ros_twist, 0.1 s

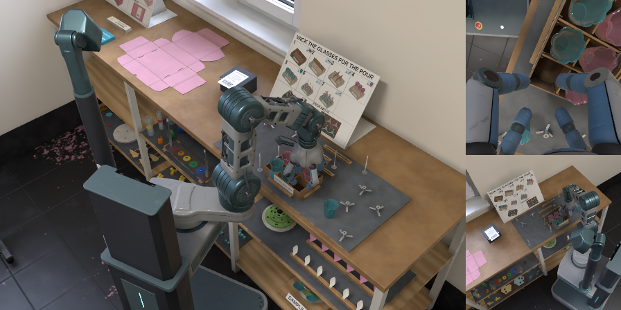R 357 -284 101, 0 0 -100, 75 -66 0, 58, tips 0 -38 157, 38 0 157, 0 38 158, -38 0 157. Base. Camera -783 -666 1385, 62 35 -70, 46 -89 -4

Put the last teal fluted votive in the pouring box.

twist: {linear: {x: -0.090, y: -0.207, z: -0.001}, angular: {x: -0.02, y: -0.01, z: 1.23}}
gripper: {position: 0.058}
thumb: {thumb_x: 0.000, thumb_y: 0.000, thumb_z: 0.000}
index: {index_x: 0.000, index_y: 0.000, index_z: 0.000}
middle: {middle_x: 0.000, middle_y: 0.000, middle_z: 0.000}
ring: {ring_x: 0.000, ring_y: 0.000, ring_z: 0.000}
cmd_vel: {linear: {x: 0.000, y: 0.000}, angular: {z: 0.00}}
